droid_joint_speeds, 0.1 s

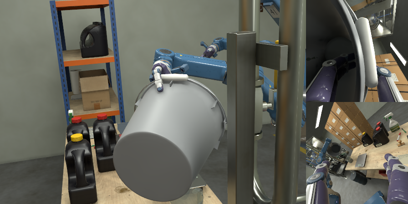R joints 140 18 48 62 -94 41, 656 -167 489, 12 96 -26, 71 -27 -66, 126, tips 0 -75 146, 12 74 147, -12 74 147. L joints 162 47 44 -122 -88 -121, 335 844 554, -45 87 -21, 16 32 93, 0, tips 0 8 144, 12 -10 146, -12 -9 145. Torso joints 751. Camera -121 1597 761, 52 -81 -26, -85 -53 -7

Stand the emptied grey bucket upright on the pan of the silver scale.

[-0.01, 0.00, -0.02, 0.00, -0.01, 0.00, 0.00, 0.000, 0.000, 0.000, 0.000, 0.000, 0.000, 0.000, 0.000, 0.000, -0.10, -0.14, -0.11, 0.36, -0.14, -0.07, 1.00, 0.000, 0.000, 0.000, 0.000, 0.000, 0.000, 0.000, 0.000, 0.000, 0.000]
